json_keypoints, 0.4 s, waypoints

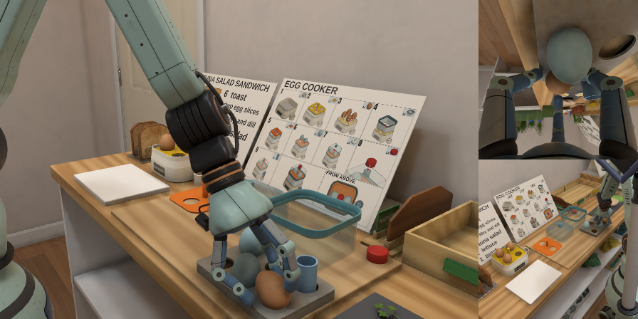R 303 -334 53, 13 -50 -85, 90 -29 31, 56, tips 0 -36 146, 31 18 146, -31 18 146. Base. Camera -43 -716 395, 58 76 -30, 80 -60 0
{"arm": {"points": [287.9, -273.1, 155.9, 269.1, -322.6, 41.7, 337.8, -344.8, 65.3], "thumb": [0.0, -36.3, 146.3], "index": [30.9, 18.2, 146.3], "middle": [-30.9, 17.9, 146.5]}, "base": [0.0, 0.0, 0.000]}

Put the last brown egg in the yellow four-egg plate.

{"arm": {"points": [286.6, -273.5, 154.5, 271.3, -324.4, 41.4, 334.6, -344.8, 63.7], "thumb": [0.0, -32.3, 146.3], "index": [26.9, 16.2, 146.3], "middle": [-26.9, 15.9, 146.5]}}
